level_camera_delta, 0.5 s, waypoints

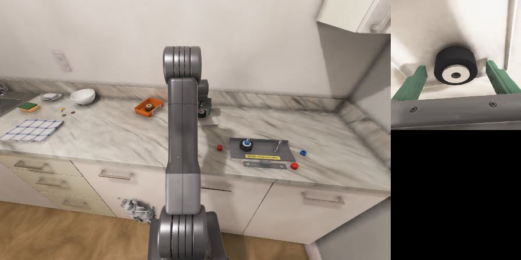R 37 570 821, 3 93 37, -99 -1 10, 88. Base. Camera 601, 0 66 75, 100 0 0

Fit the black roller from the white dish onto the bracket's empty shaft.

R500500500500500500462 B500500500
